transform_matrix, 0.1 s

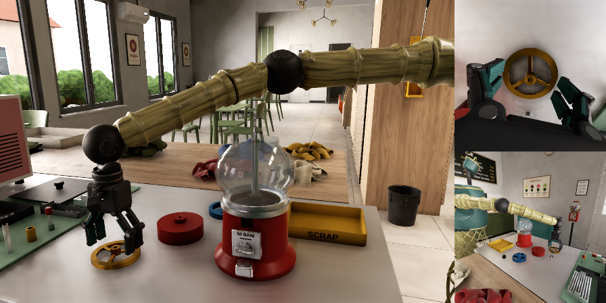R 1020 -218 35, 0 0 -100, 83 -56 0, 96. Base. Camera 903 513 415, -19 -95 -24, -98 20 -2
matrix: 0.564 0.826 0.001 1.020 0.826 -0.564 0.000 -0.218 0.001 0.001 -1.000 0.035; gripper: 0.096
base: 0.000 0.000 0.000

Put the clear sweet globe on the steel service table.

matrix: 0.563 0.827 0.001 1.020 0.827 -0.563 0.001 -0.219 0.001 0.000 -1.000 0.063; gripper: 0.112
